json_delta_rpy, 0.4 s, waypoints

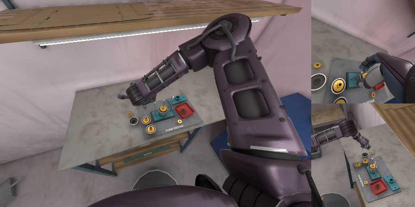R 466 -3 1094, 1 3 -100, 91 -41 0, 28, tips 13 19 105, 20 59 106, 5 59 106, -8 33 55, -18 32 50. Base. Head -7 52. Camera 126 -9 1522, 62 -8 -78, -12 -99 0

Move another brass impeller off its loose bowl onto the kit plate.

{"arm": {"position": {"x": -4.7, "y": 12.3, "z": -109.0}, "rotation": {"roll": -2.0, "pitch": 0.9, "yaw": 1.9}, "thumb": {"thumb_x": 0.0, "thumb_y": -0.1, "thumb_z": 0.1}, "index": {"index_x": 0.0, "index_y": -0.1, "index_z": 0.0}, "middle": {"middle_x": 0.0, "middle_y": -0.2, "middle_z": -0.1}, "ring": {"ring_x": -0.1, "ring_y": 0.0, "ring_z": -0.2}, "little": {"little_x": 0.5, "little_y": -0.2, "little_z": -0.4}}, "base": {"forward": 0.0, "left": -0.1, "turn_left": 0.0}}
